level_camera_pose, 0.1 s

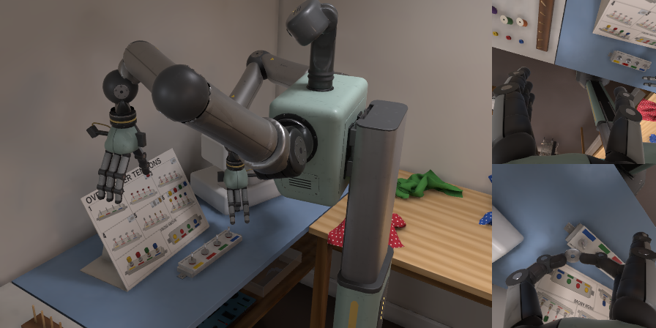R -19 927 1616, 0 100 0, 18 0 -98, 18, tips 0 -20 129, 23 91 138, 0 15 130, -23 91 138. L -268 620 1195, 0 100 0, 40 0 92, 126, tips 0 76 145, 23 -74 147, 0 -74 147, -23 -74 147. Base. Camera 1047, 1 43 90, 100 -2 0
R495732654500600500518500402018t500500500i500500500m500500500r500500500 L433655549500600500540500592126t500500500i500500500m500500500r500500500 B500500500

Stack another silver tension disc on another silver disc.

R487736643499600500527500404003t500503499m500495497
